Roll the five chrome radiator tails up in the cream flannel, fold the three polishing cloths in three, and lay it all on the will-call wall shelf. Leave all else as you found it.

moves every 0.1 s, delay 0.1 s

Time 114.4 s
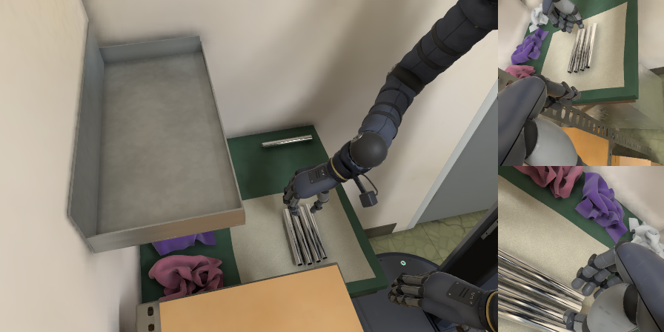C550 R533688374498600503400498496024t515527624i521567626m504567626r488567621l473568609e599648443 L580670308500600500569500427096t515512623i521394624m504394625r487393622l472396602e644596231

R498499521500512501500l500501500e506499506
R498499521500512501500e505499506
R498499521499513501500e506500504
R499499520499513501500
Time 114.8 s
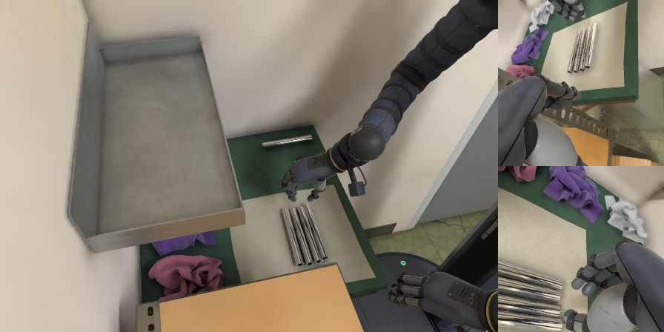C550 R532688383497600503401497515024t515527624i521567626m504567626r488567621l473569609e602647446 L580670308500600500569500427096t515512623i521394624m504394625r487393622l472396602e644596231

R499499521500512501500t500499500i500501500r500501500l500501500
R498499520500512501500
R498499520500513501500
R498499520500513501500
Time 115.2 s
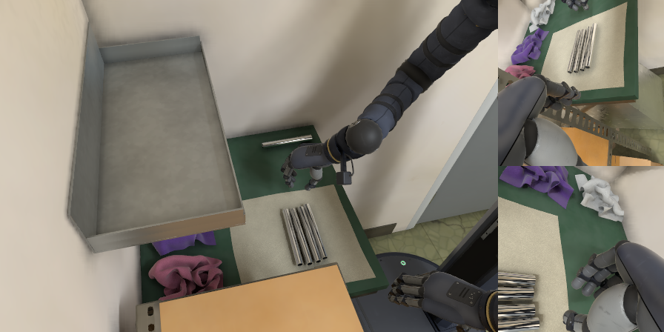C550 R531687392496600502406496534026t515526624i521567626m504567626r488568621l473570609e606648447 L580670308500600500569500427096t515512623i521394624m504394625r487393622l472396602e644596231

R498499521500512501500
R499500521500512501500
R499499521500512501500m500501500
R498499520500512501500e502499502
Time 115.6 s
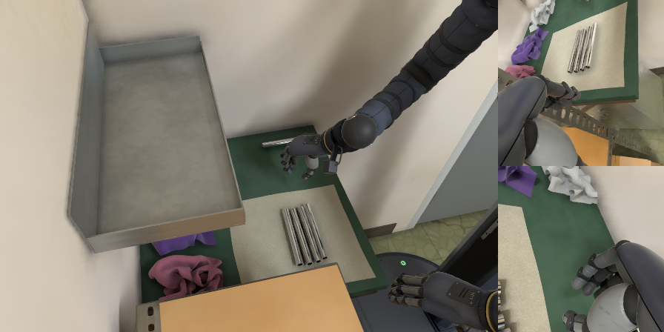C550 R531687402495600503414494551026t515526625i521568626m504567626r488568621l473570609e609648448 L580670308500600500569500427096t515512623i521394624m504394625r487393622l472396602e644596231

R498499520500513501500
R498500521500513501500
R499500521500512501500
R498499520500512502500
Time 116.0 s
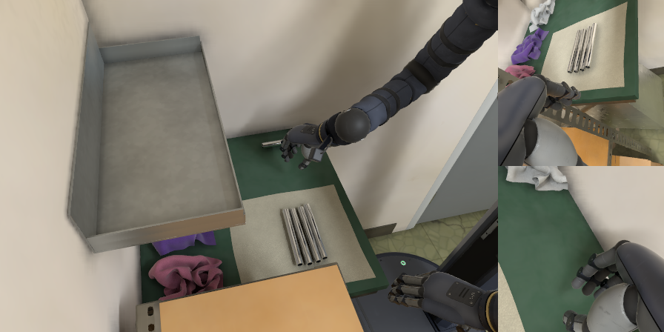C550 R530687411494600503426493567026t515526624i521568626m504568626r488568621l473570609e610648448 L580670308500600500569500427096t515512623i521394624m504394625r487393622l472396602e644596231

R498498520500512502500t500499500r500501500l500501500
R498499520500512501500
R498500521501513501500
R498502521501513501500e499500500
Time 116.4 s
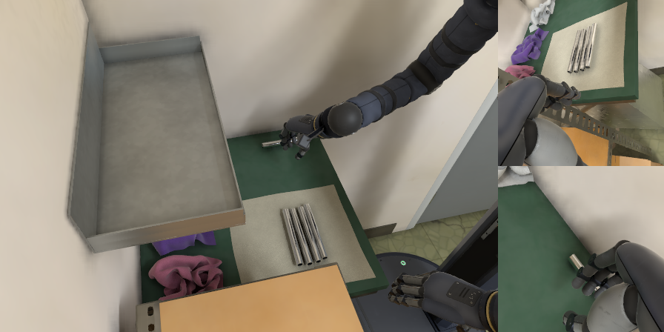C550 R529686420492600504440492580027t515526624i521568626m504568626r488569621l473571609e612648447 L580670308500600500569500427096t515512623i521394624m504394625r487393622l472396602e644596231

R498504521501512501500i500501500m500501500
R498506521501511501500
R499508520500511502500
R499509518500510502500
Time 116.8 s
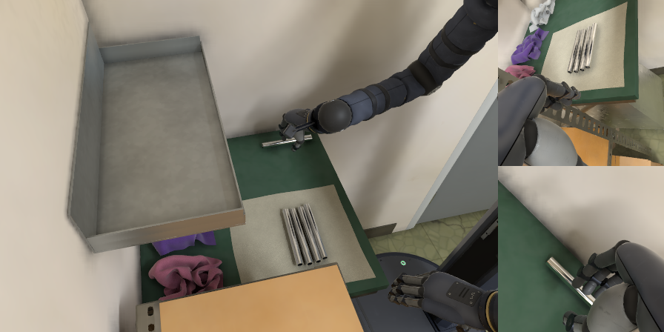C550 R528688429492599507456490589028t515526624i521568626m504569626r488569621l473571609e612648447 L580670308500600500569500427096t515512623i521394624m504394625r487393622l472396602e644596231

R499508517501509501500
R498507515501508501500
R498506513501507501500
R499506511501506501500
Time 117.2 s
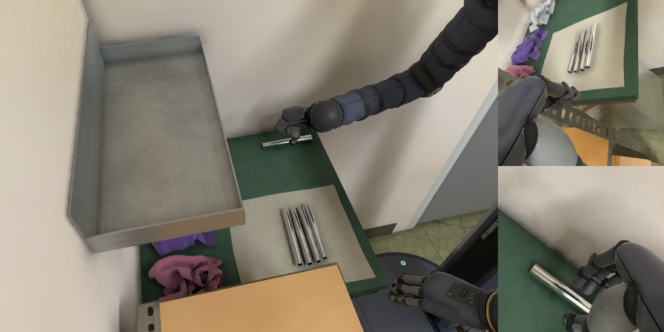C550 R527692437491599509468489594028t515526624i521568626m504569626r488569621l473571609e612649446 L580670308500600500569500427096t515512623i521394624m504394625r487393622l472396602e644596231

R500505510500505501500
R500504508500504501500
R500503506501503500500
R499501504501502500500
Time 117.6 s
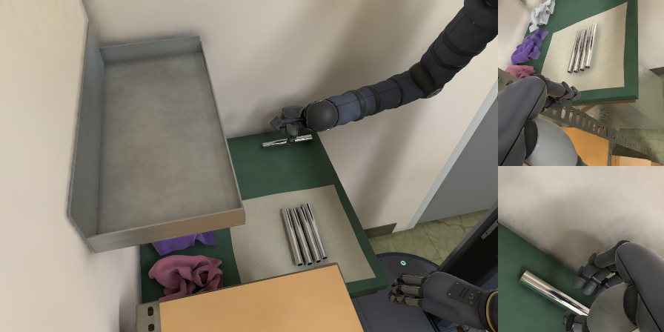C550 R527694441490599510476488596028t515526624i521568626m504569626r488569621l473571609e612649445 L580670308500600500569500427096t515512623i521394624m504394625r487393622l472396602e644596231

hold
hold
hold
R501502500
R501505501
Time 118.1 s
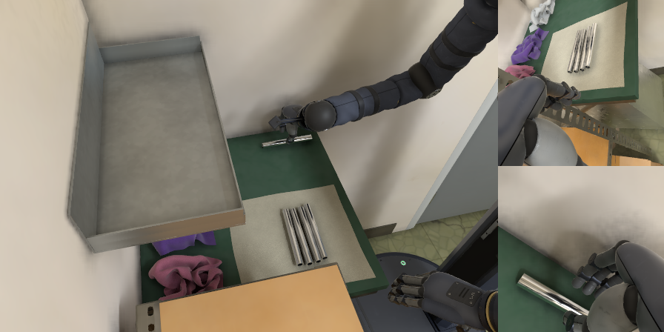C550 R527694442490599511477487596028t515526624i521568626m504569626r488569621l473571609e612649445 L580670308500600500569500427096t515512623i521394624m504394625r487393622l472396602e644596231

R502508502e500499503
R502509502500500499500i500499500m500499500
R502509502
R502509501
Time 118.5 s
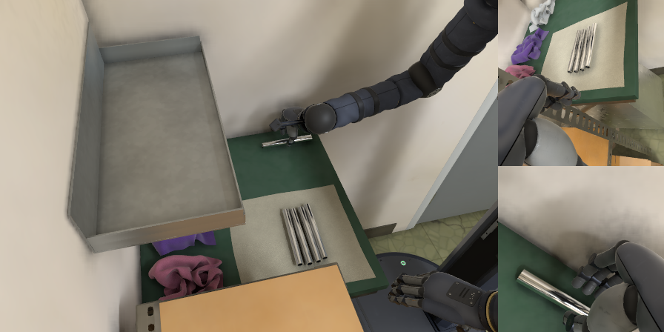C550 R527697442491599511477487596028t515526624i521568626m504569626r488569621l473571609e612649446 L580670308500600500569500427096t515512623i521394624m504394625r487393622l472396602e644596231

R502508501500501499500
R501506501
hold
hold
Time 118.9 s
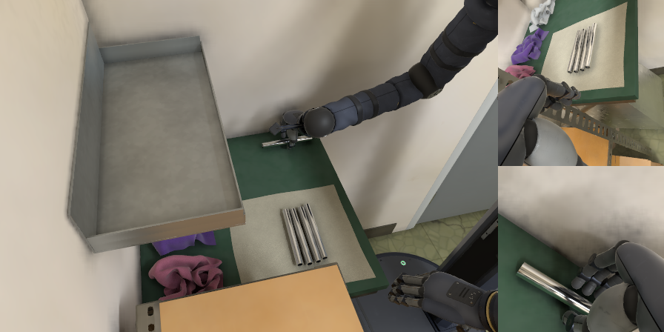C550 R528701443492599511477488597027t515526624i521568626m504568626r488569621l473571609e612649445 L580670308500600500569500427096t515512623i521394624m504394625r487393622l472396602e644596231

Rt500504500i500497500m500497500r500496500l500496500
Rt500505499i500497499m500498499
R500501500t500503500i500497500m500497500r500498500l500497500
Rt500504499i500497499m500498499r500499500
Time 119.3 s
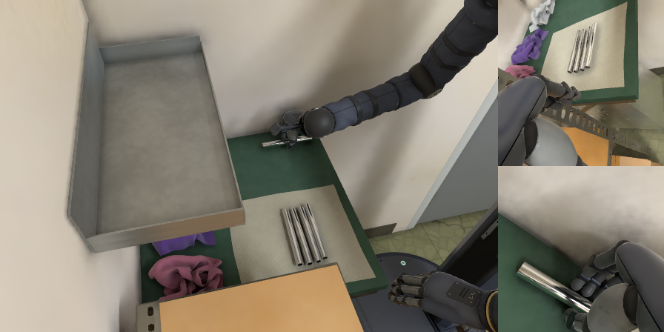C550 R528701443492599511477488597021t515529624i521565625m504566625r488566621l473567609e612649445 L580670308500600500569500427096t515512623i521394624m504394625r487393622l472396602e644596231

R500500500t500500501i500499500m500499500
Rt500503500i500498500m500499500r500495500l500496500
Rt501507498i500496499m500498500
Rt501513496i499493498m500496499r500494500l500494500
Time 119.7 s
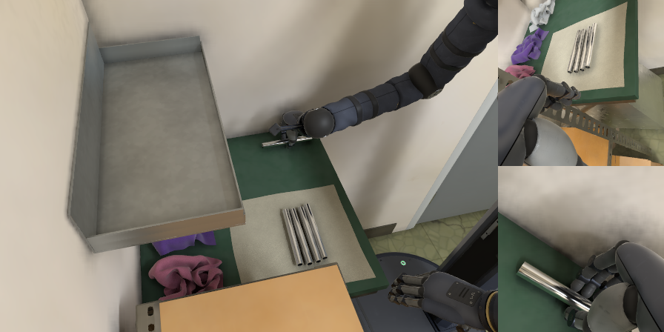C550 R528701443492599511477488597017t515531624i521563625m504564625r488563621l472565609e612649445 L580670308500600500569500427096t515512623i521394624m504394625r487393622l472396602e644596231

Rt501512496i499493498
Rm500497499r500498499
Rr500497499
Ri500493498m500497499l500499500
hold
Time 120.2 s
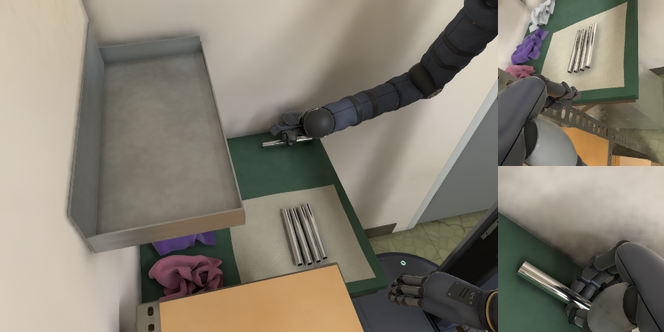C550 R528701443492599511477488597013t515534623i521562625m504562625r487561622l472560609e612649445 L580670308500600500569500427096t515512623i521394624m504394625r487393622l472396602e644596231

hold
hold
R501497499
R501494498
R500491497
